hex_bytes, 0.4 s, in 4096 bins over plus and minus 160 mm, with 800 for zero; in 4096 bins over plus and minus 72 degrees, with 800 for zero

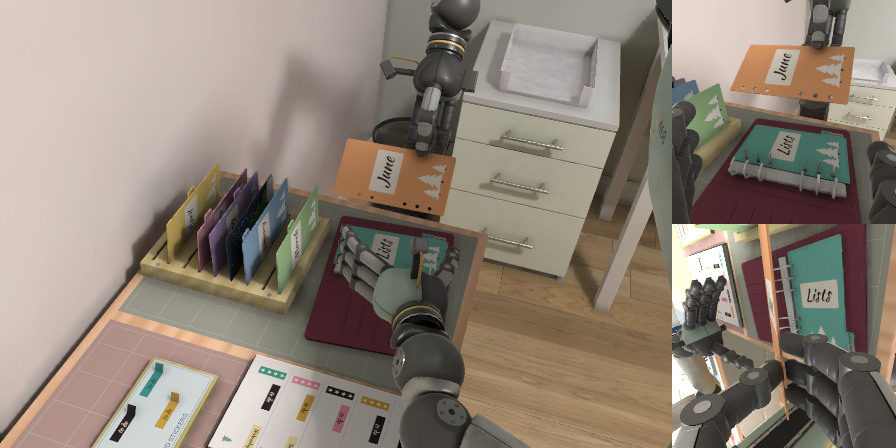R 166 590 912, -19 69 -70, 23 73 65, 0, tips 0 -8 144, 23 5 146, 0 6 146, -23 6 146. L 121 637 722, -5 16 99, 100 8 4, 126, tips 0 76 145, 23 -74 147, 0 -74 147, -23 -74 147. Base. Camera 747, 4 63 77, 100 -6 0

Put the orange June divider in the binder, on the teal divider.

764926A2D8BB7AE785FFF800800800800800800800800800800800800800800800800800800000800800800800800800800800800800800800800800800
